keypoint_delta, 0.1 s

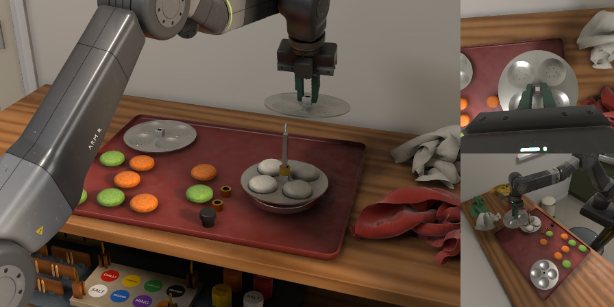R 156 507 1208, 9 95 29, 95 0 -30, 18. Base. Camera 702, 0 47 88, 100 1 0

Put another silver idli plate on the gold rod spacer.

R482481464517498499482498510 B500500500
